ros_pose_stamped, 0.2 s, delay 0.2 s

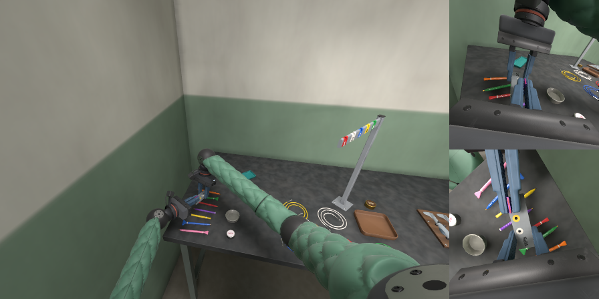R 865 -301 93, -10 19 -98, 88 47 0, 31. L 832 -252 115, 32 -93 -16, -94 -33 3, 6. Camera 145 -46 848, 75 -39 -54, -46 -89 0
right_pose: {position: {x: 0.8650, y: -0.3008, z: 0.0927}, orientation: {x: -0.513, y: -0.852, z: -0.055, w: 0.091}}
right_gripper: {position: 0.0312}
left_pose: {position: {x: 0.8323, y: -0.2516, z: 0.1149}, orientation: {x: 0.627, y: -0.434, z: 0.522, w: 0.382}}
left_gripper: {position: 0.0056}

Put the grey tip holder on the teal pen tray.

right_pose: {position: {x: 0.8653, y: -0.3009, z: 0.0951}, orientation: {x: -0.513, y: -0.851, z: -0.059, w: 0.098}}
right_gripper: {position: 0.0000}
left_pose: {position: {x: 0.8322, y: -0.2508, z: 0.1170}, orientation: {x: 0.629, y: -0.435, z: 0.519, w: 0.381}}
left_gripper: {position: 0.0000}
